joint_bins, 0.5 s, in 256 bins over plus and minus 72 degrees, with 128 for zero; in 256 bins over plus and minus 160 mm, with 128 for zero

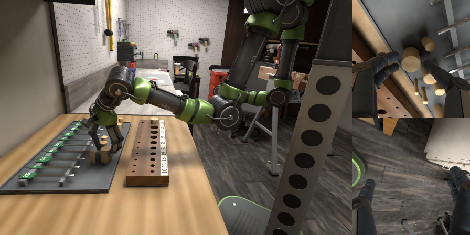R joints 5 -10 101 12 -106 19, 416 -229 691, 37 -5 -93, 84 -41 36, 126, tips 0 -75 146, 12 74 147, -12 74 147. L joints 51 11 102 25 -81 142, 425 575 847, 0 0 -100, 98 18 0, 42, tips 0 30 146, 12 -29 147, -12 -29 147. Torso joints 594. Base. Camera -89 927 1177, 53 -78 -34, -81 -58 6

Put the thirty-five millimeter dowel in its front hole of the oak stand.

128 128 128 128 128 128 255 128 128 128 128 128 128 128 128 128 128 128 128 128 128 128 64 128 124 128 128 133 128 128 132 128 128 128 128 128
